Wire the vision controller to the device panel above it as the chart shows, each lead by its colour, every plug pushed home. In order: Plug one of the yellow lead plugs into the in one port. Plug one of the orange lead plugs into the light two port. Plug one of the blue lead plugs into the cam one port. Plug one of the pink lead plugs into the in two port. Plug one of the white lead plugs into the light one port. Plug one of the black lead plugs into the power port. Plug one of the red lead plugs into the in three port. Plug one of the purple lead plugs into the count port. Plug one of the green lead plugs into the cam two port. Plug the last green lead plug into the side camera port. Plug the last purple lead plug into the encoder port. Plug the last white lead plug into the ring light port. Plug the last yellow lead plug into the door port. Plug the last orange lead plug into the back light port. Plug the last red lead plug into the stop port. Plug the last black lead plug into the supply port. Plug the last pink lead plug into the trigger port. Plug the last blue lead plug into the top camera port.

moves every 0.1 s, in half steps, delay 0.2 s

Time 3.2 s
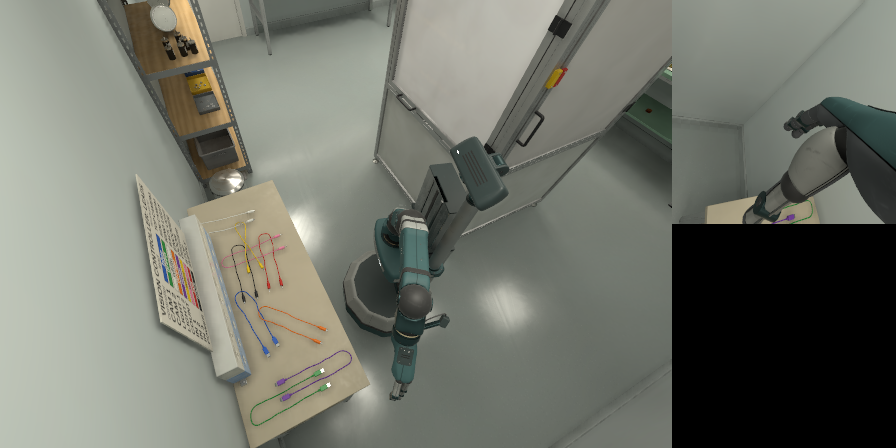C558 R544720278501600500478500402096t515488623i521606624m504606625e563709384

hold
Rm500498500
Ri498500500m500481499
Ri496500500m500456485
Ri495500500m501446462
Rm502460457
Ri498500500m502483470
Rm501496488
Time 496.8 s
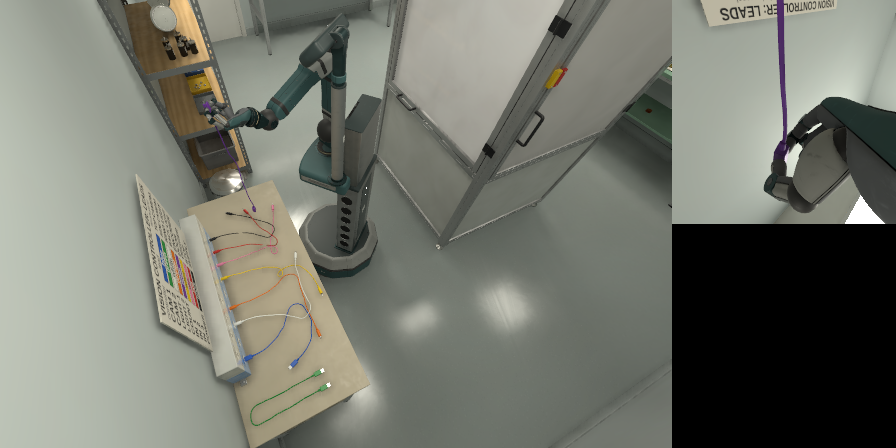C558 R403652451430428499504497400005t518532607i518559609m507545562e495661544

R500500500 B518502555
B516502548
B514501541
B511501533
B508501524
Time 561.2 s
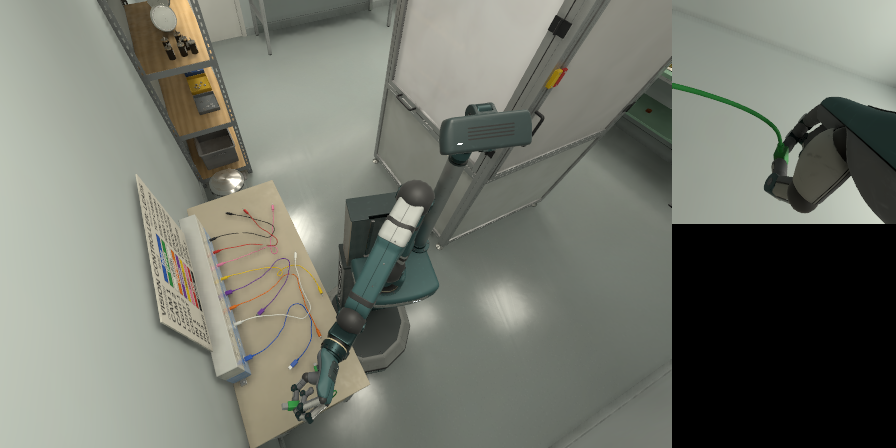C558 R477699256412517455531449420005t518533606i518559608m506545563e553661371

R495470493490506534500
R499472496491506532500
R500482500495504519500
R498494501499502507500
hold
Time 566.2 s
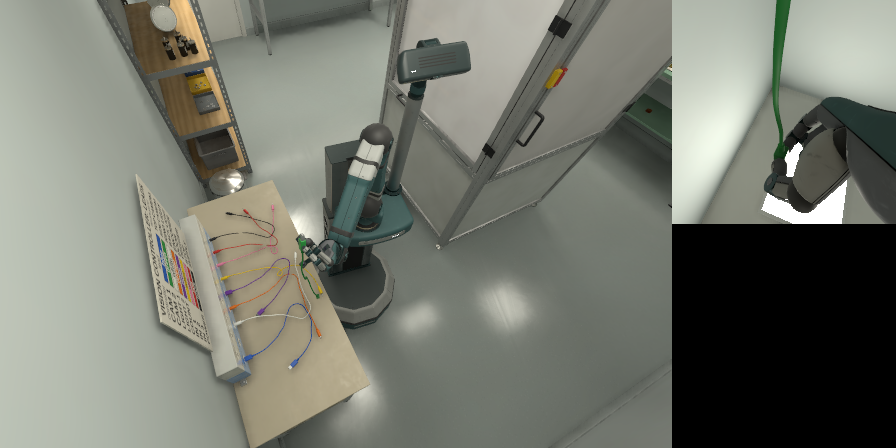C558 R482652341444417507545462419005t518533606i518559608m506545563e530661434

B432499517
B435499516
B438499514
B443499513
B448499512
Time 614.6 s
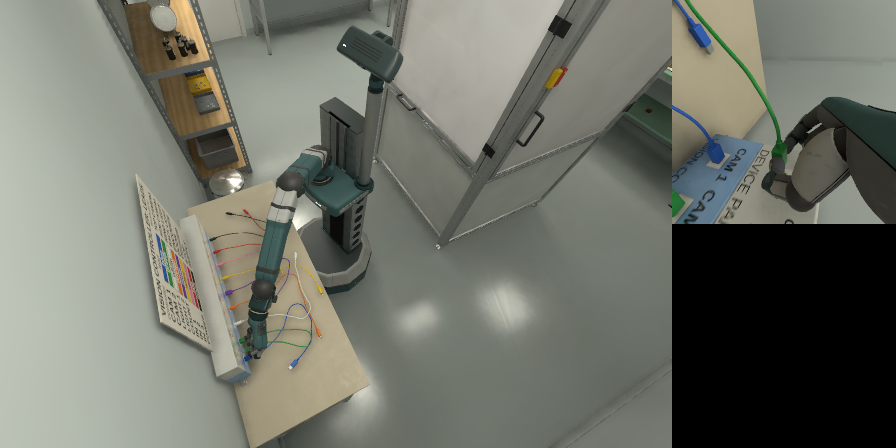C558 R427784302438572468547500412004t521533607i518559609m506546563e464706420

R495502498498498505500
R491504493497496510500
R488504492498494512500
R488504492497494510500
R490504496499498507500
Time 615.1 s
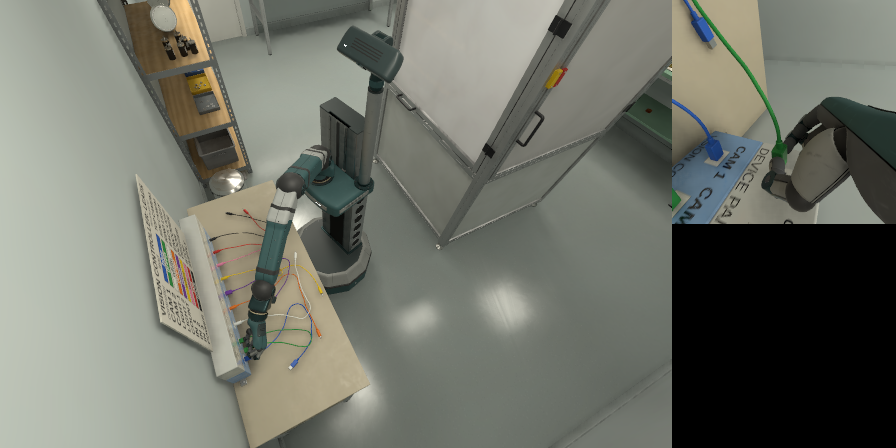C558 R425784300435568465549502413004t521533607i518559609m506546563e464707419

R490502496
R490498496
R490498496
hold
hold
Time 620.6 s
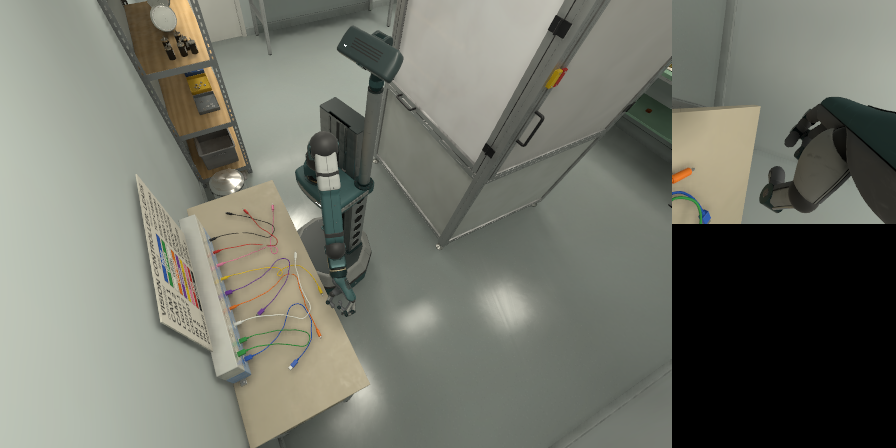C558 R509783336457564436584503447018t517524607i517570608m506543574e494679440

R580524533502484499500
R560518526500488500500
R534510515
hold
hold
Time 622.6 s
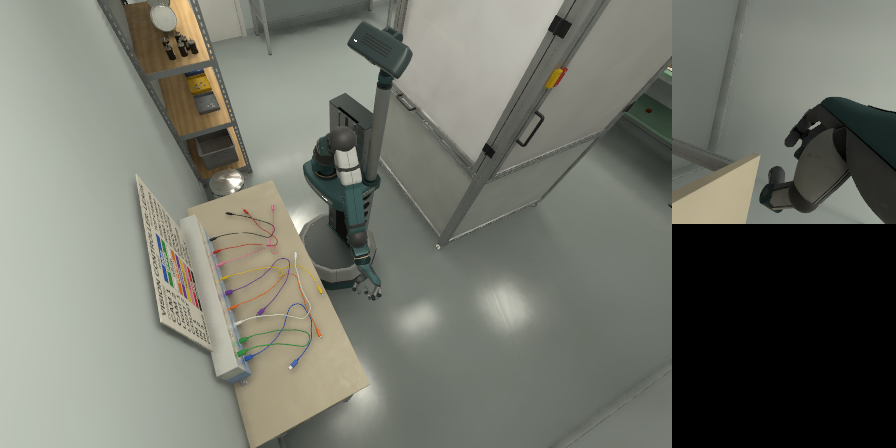C558 R528789353460565435587503450018t517524607i517570608m506543574e511681453

R497500499 B435505445
B437505449
R500500500 B442504456
B449504462
R500500500 B459503470
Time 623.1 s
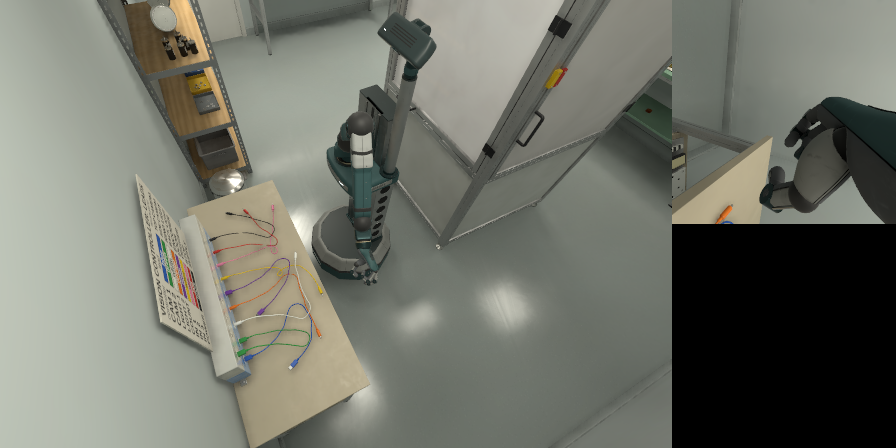C558 R526788370448564443576503435018t517524607i517570608m506543574e528681471

B470503481
R499500498 B483502491
B497502497
B511502493
R497502499 B525502479
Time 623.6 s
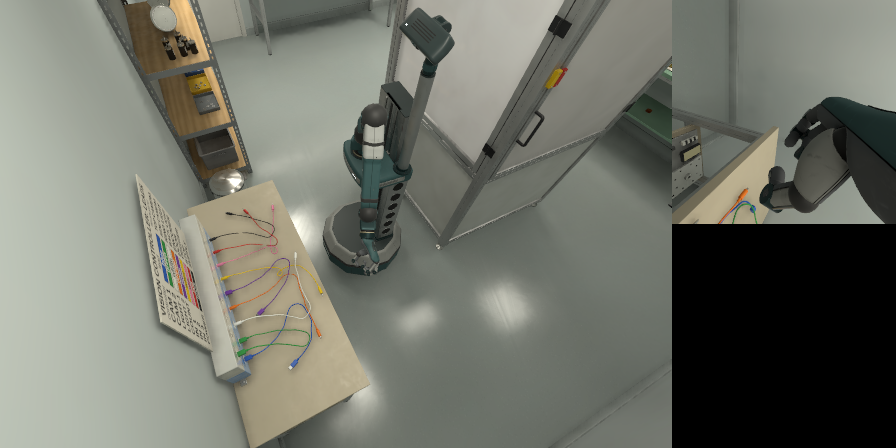C558 R528788378444564448570503429018t517524607i517570608m506543574e537681478

R496502500 B538501463
B548500451
B556499445
B561498440
R498500501 B563497438
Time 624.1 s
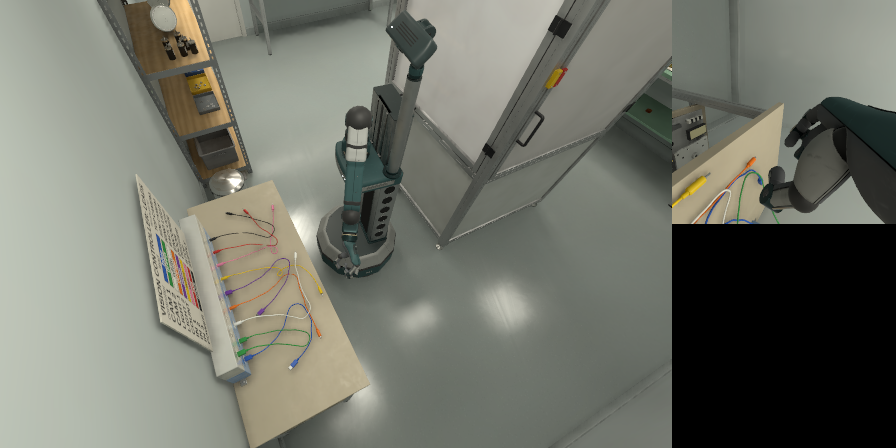C558 R497788375439564453563503423018t517524607i517570608m506543574e510681473

B562497440
B557497445
R503498501 B549497452
B539498461
B528498473
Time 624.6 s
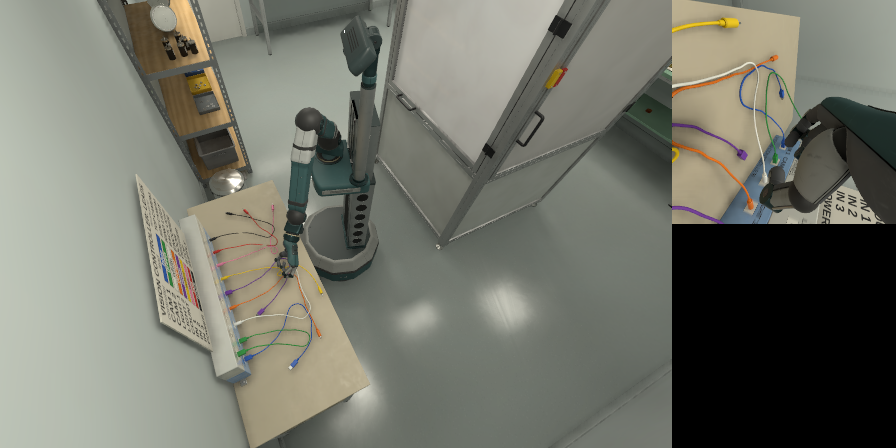C558 R435789379432565466547503412018t517524607i517570608m506543574e469681473

R504498500 B514499485
R506498500
hold
hold
hold
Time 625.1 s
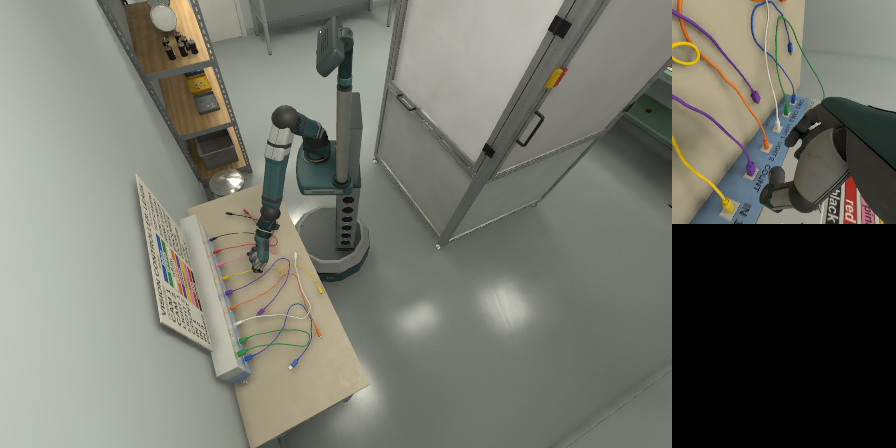C558 R416788384430565470541503409018t517524607i517570608m506543574e459681475

hold
hold
hold
hold
R504504479500498500500
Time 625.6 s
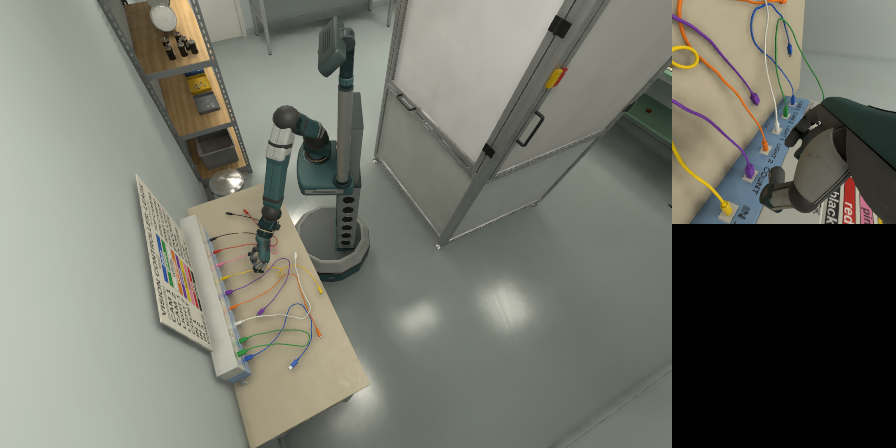C558 R417788384430565470542503409018t517524607i517570608m506543574e459681474

R508510456499496498500
R513522430499494498500
R517532413497494499500
R521546406497494499500
R522556403497494499500
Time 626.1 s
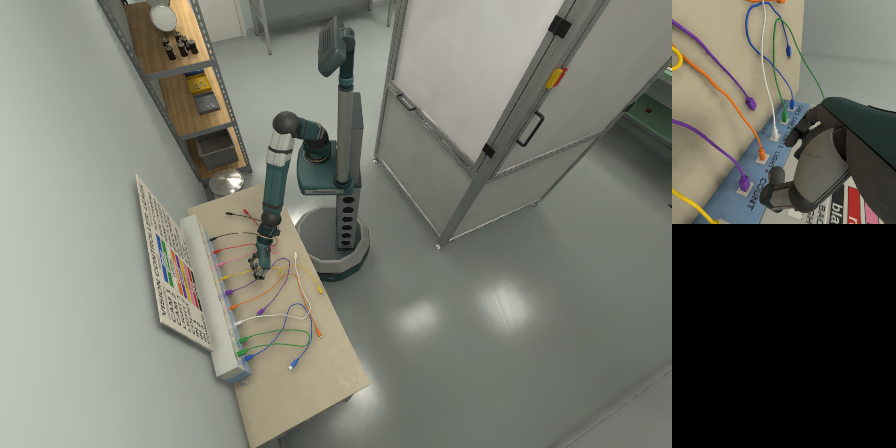C558 R419792372431565468544503410018t517524607i517570608m506543574e459688466

R520562410497494499500
R519564419497494499500
R518554437
R513542456497498499500
R509522479
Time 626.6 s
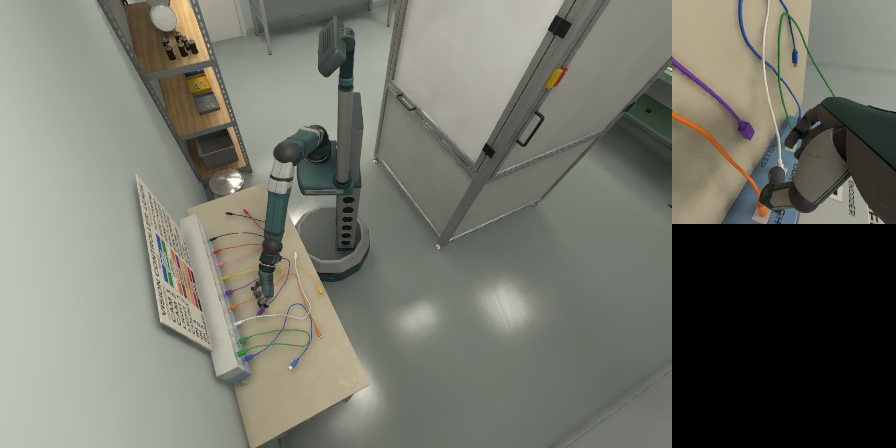C558 R423807349434566464549501413018t517524607i517570608m506543574e459709451

R506508493
hold
hold
R501514497
R499528498t500503499i501497499m500500499
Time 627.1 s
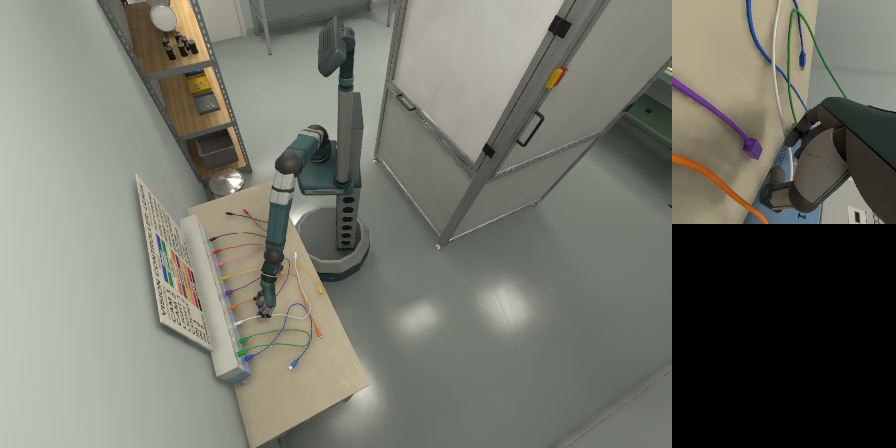C558 R424812345434566463549500413018t517524607i517570608m506543574e459713450

R497534499t500501500i500499500m500500501
R498530501t500504499i500496499m500500499
R500524500t500499500i500500501m500500501
R502520499t500503499i500497499m500500499
Rt500500501i500501500m500500501
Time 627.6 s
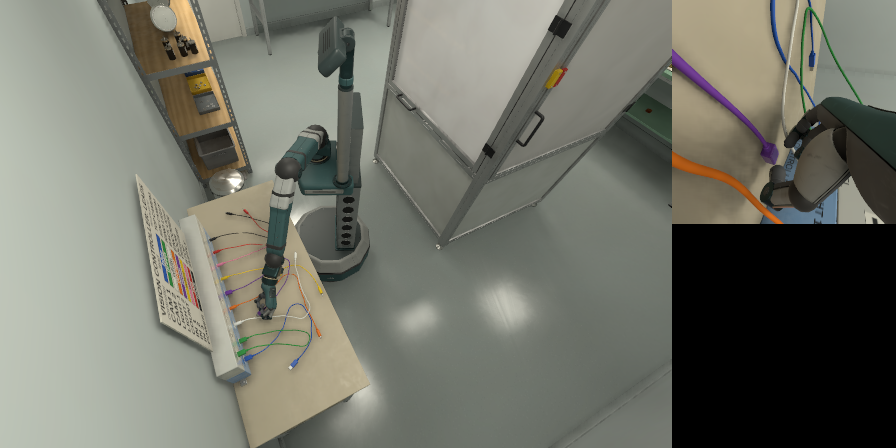C558 R424818344434566463549500413014t517527606i517567607m506543574e458719448

R501504502i500501500
Rt500499500i500501501
Ri500501501
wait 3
R499502503
hold
hold
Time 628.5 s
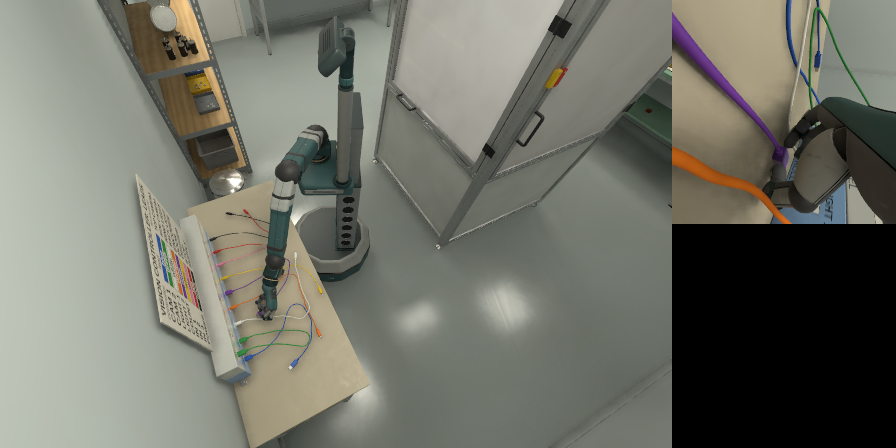C558 R424820344434566463549500413014t517526606i517568608m506543575e458720447

R500500500i500499500
hold
Rt501505500i501495500
Ri501495500
Rt500504500i500495500
Ri501495500
Rt500501500i501495500
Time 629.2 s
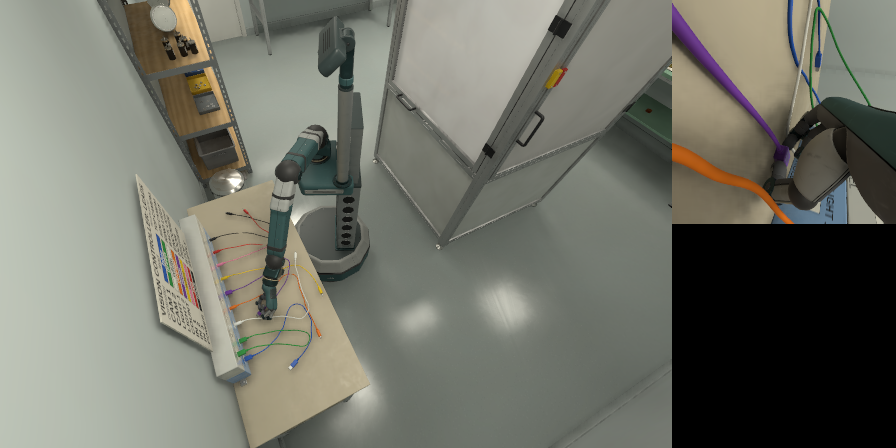C558 R424821345434566463549500413008t518531606i518563608m506543575e458720447

Rt500499500i500499499
Rt500502499i500496498m500500499
Rt500506497i501493496m500500497
Rt501509497i502491496
Rt501508497i502491496m500500497
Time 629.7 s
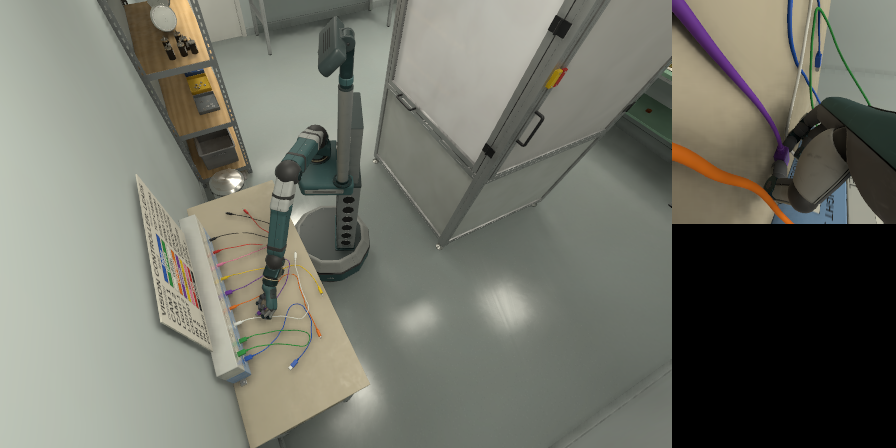C558 R424821345434566463549500413005t518532606i518560608m506543573e458720447

Rm500500497
Rm500500497
Rt500508497i501490495m500500497
Rm500500497
hold
Rm500500497
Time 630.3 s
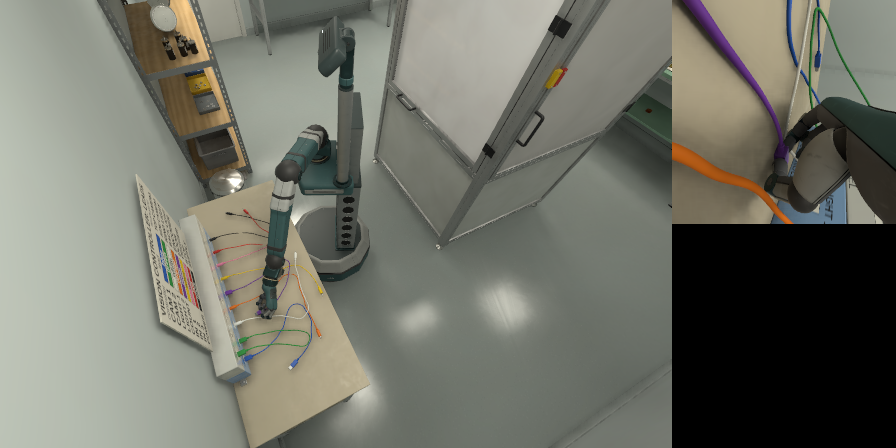C558 R424821345434566463549500413004t518533606i518560608m506543568e458720447

R500496500t501512495i503487493m500500497
R500488500t501512494i503486492
R500474500t501513494m500501498
R499464498i500486492
R496450495
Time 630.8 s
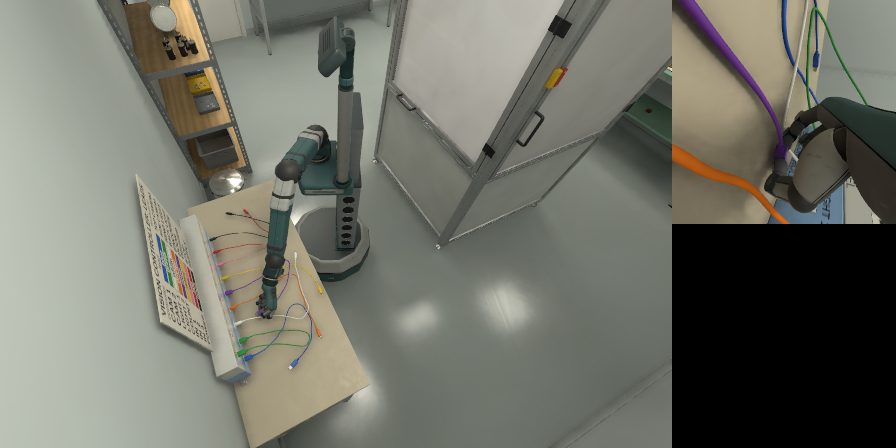C558 R424818345434566463549500413003t518533606i522559609m507544564e458718448

R495438493502500499500
R493424488501502497500
R489416483
R486414480501504497500
R482418477500504496500
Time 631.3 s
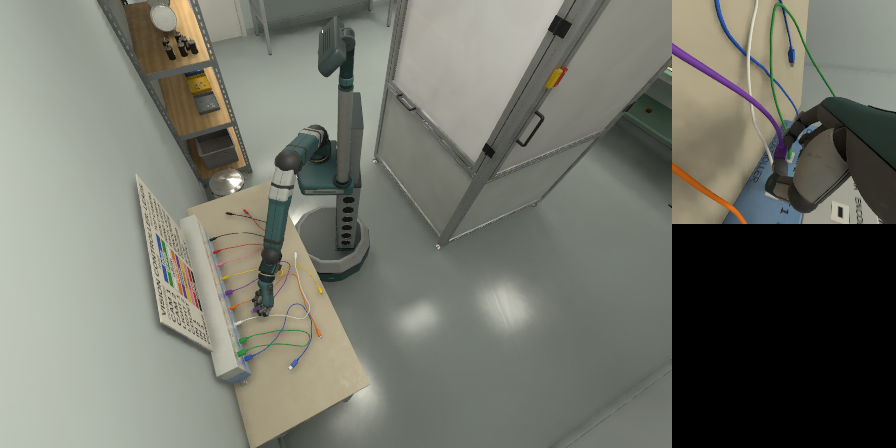C558 R422801342435566463549500413004t518533606i521559609m507544563e459708452

R477434475501504497500
R473450474500504500500
R471468477
R474484483
R478496487498502501500
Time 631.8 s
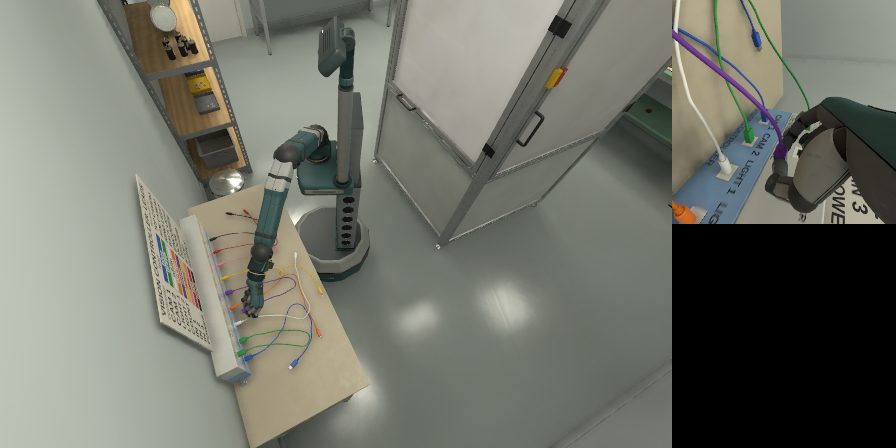C558 R416785335435568466546499411004t518533606i521559609m507544563e458707453

R481504490
R487504494499500503500
R495502498
hold
hold
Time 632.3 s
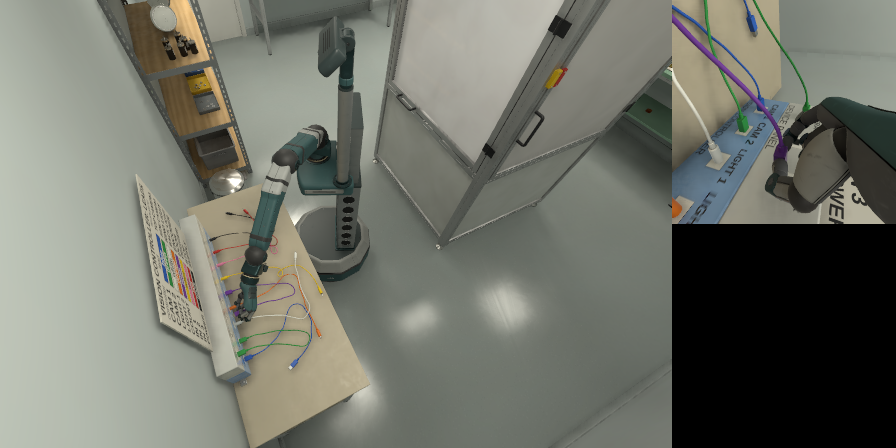C558 R412785333434567466545499411004t518533606i521559609m507544563e456710452

hold
R488500498498502501500t502518489i502481487
R481498495t502520488i502479485
R485500495498502501500t503520488m500501500
hold
R498500501
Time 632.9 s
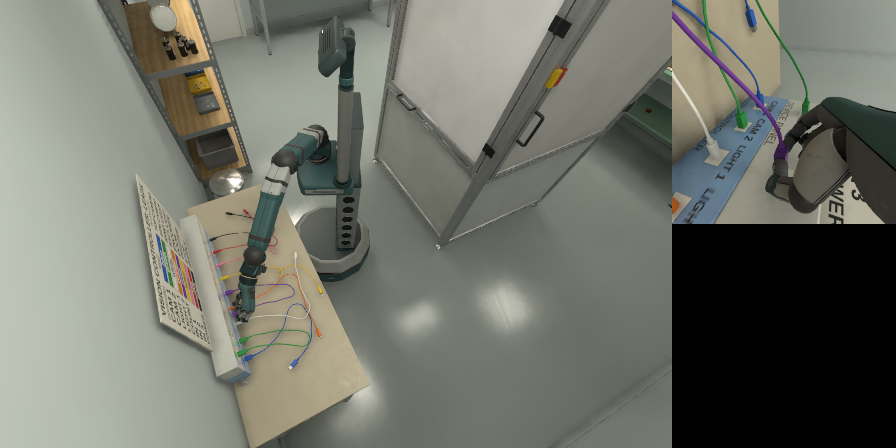C558 R410785332433566466544499410004t517533606i519559609m507545563e455712451

hold
hold
R497498499501502497500
R492496497501504493500
R490496496502504495500
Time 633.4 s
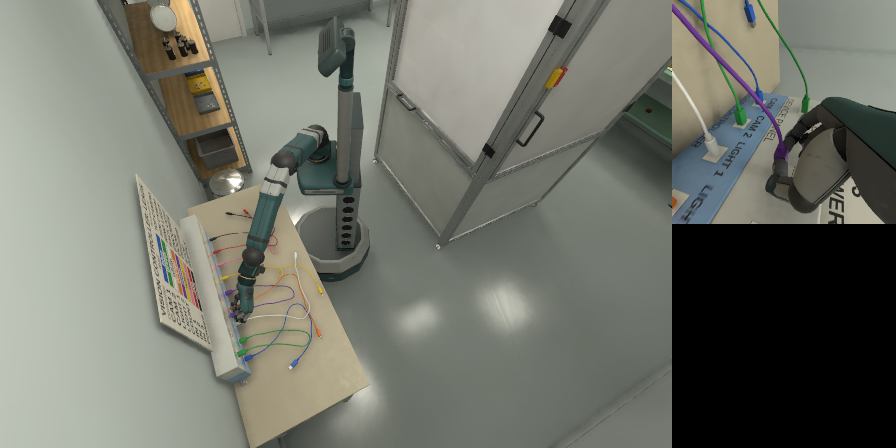C558 R409785332433566466544498410004t517533607i519559609m506545563e455712451

R490498496
R491500495
R490500496
hold
hold
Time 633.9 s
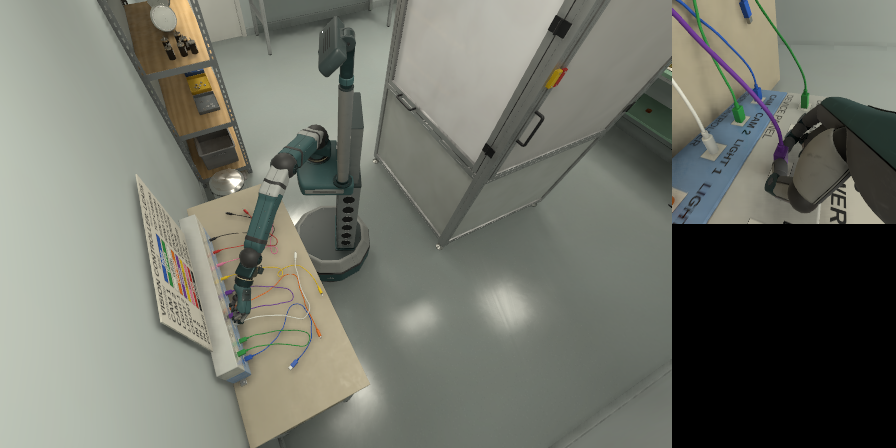C558 R407784331434568468542498409004t518533606i519559609m506545563e454715450

R493502499499502498500
hold
R494502500
hold
R491504499499500503500
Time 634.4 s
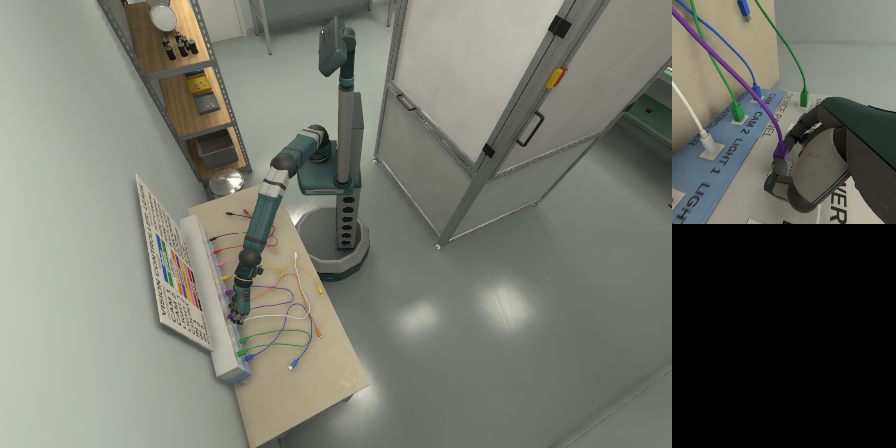C558 R407784331434569469541498409004t518533606i519559609m506545563e454715450

R488506498
R486506497
R483504496t500520488
R481504495
R481504495500502500500
R486504497t502521488
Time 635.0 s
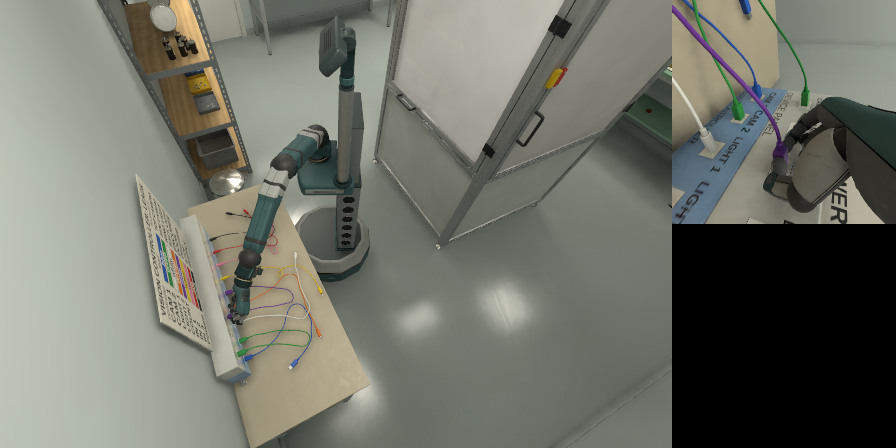C558 R406784330433567468542498409004t519533606i519559609m506545563e453716450

R486504497
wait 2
R490502497
R494502500500500500500
R498500501
R501500502
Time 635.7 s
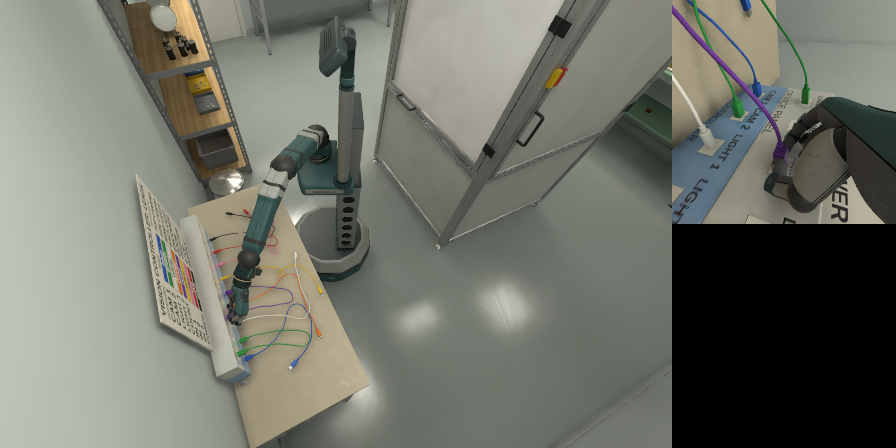C558 R405785330433567468542498409004t519533606i519559609m506545563e453716450

R501500502500500500500
hold
hold
Rt501511495i502488494
Rt501500500i500499500
R501498502t500498501i499502500
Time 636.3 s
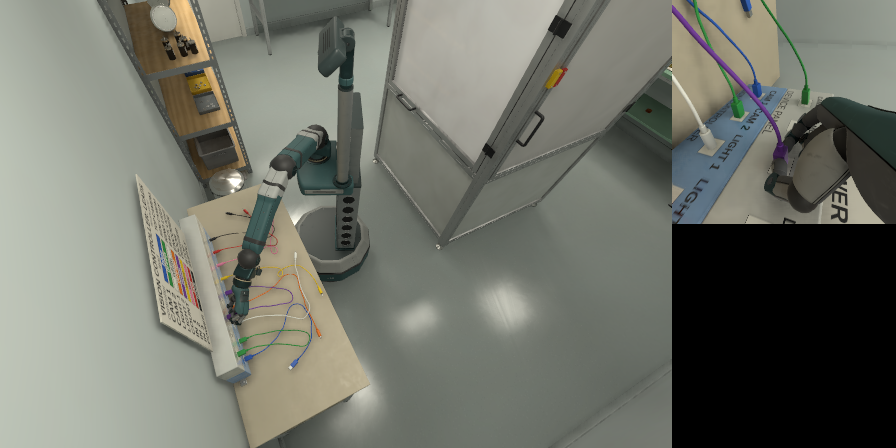C558 R405785330433567468542498409004t518533607i519559609m506545563e453716450

R501494502t500495502i499504500
R506482504t499491500i499511498m500499503
R514470507500498500500t499491500i499510498m500499506
R519466510t499496499i499506499m500500506
R516470509500498500500t499500499i499501500m500500506
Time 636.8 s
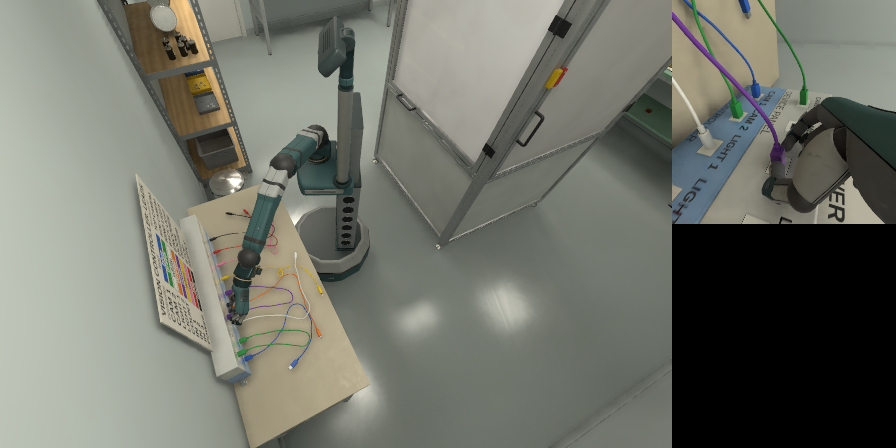C558 R407782331434567468542498409015t518526608i518567608m506545565e454712451

R509482505m500499505
Rm500499504
Ri500499500
hold
R498498505m500500501
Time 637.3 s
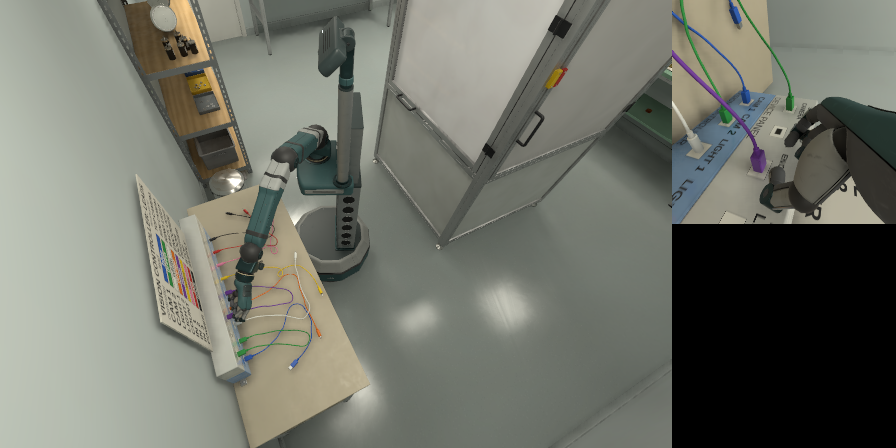C558 R409777332434567467543498410018t517524606i517570608m506544573e455708453

R494496522504500500500
R490494545509500501500
R484494573512502502500
R477492593516502502500
R472494608522504500500
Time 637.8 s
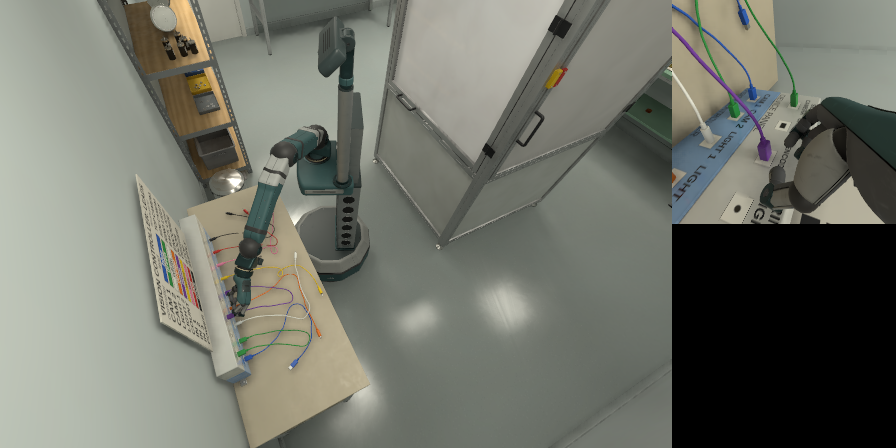C558 R407776341433568471543503410017t517524606i517569608m506544574e455701457

R471498615525504499500
R469504618528502500500
R468508618530502499500
R467512617531502496500
R467514617531502496500
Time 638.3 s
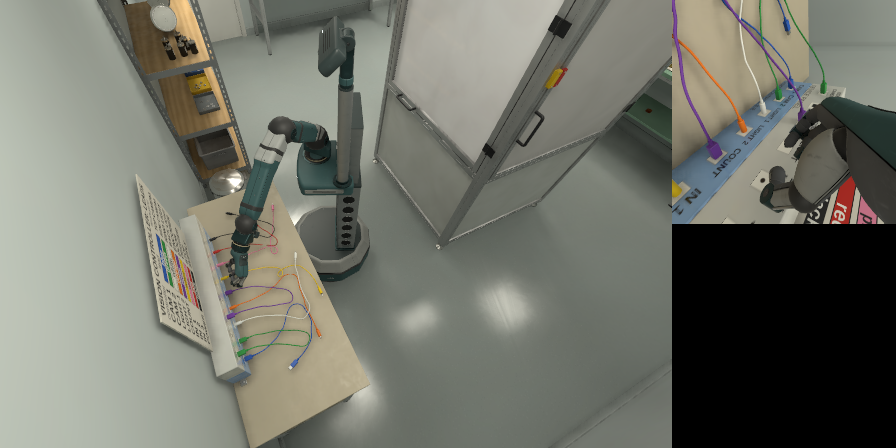C558 R400777372432572487541523412017t517524606i517569608m506544574e454685471

R467514617530502494500
R466516619527504493500
R465520617525504492500
R466524615525506492500
R468528610520508492500
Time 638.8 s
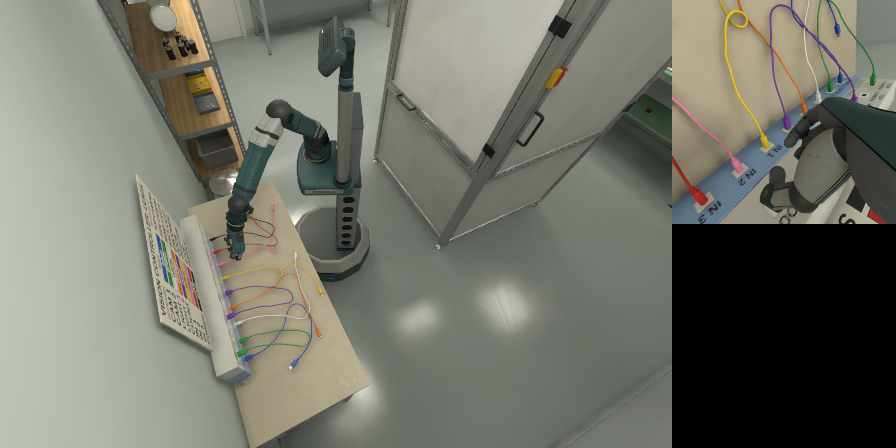C558 R393781403435576507541543419017t517524606i517569608m506544574e452678482

R472530602517508493500
R477526582513506495500
R481518559510506494500
R487508533
hold
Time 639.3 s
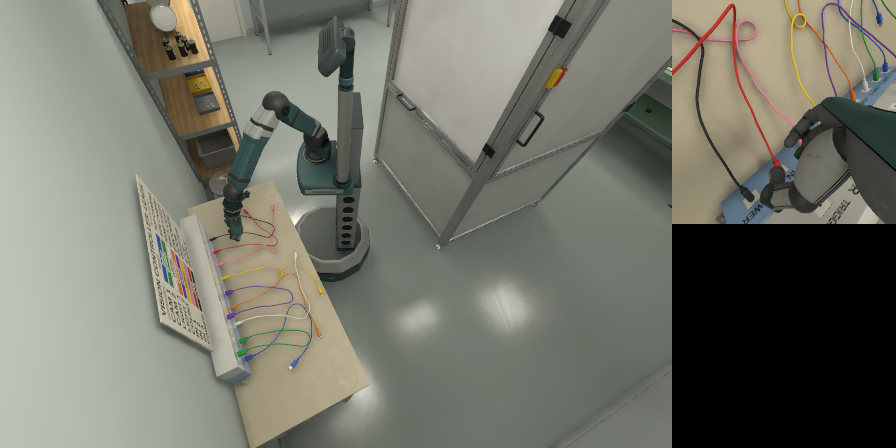C558 R387788427440577521539551423017t517524606i517569608m506544574e448676488

R497500503500500500500
hold
B500500500
B496500506
B488500517
B479500528
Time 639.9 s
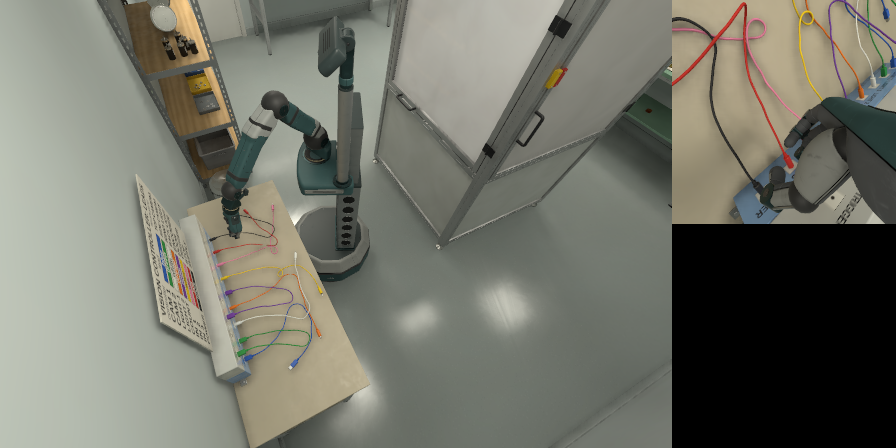C558 R386788428441577522539552424017t517524606i517569608m506544574e449676488

R506498500 B470499535
B463499544
R502498499 B458499552
R502498499 B453498561
B448498569
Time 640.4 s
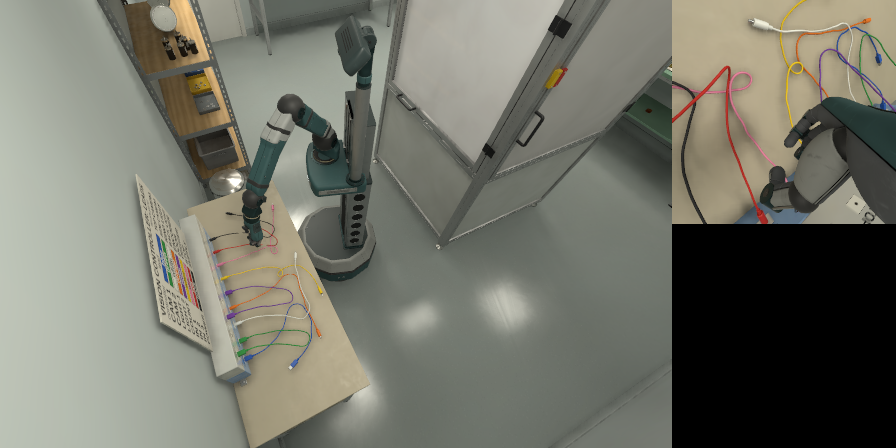C558 R417788414438578513550552431017t517524606i517569608m506544574e473676482

B446497573
R503498501 B446497574
B447497573
B449498571
B454498566
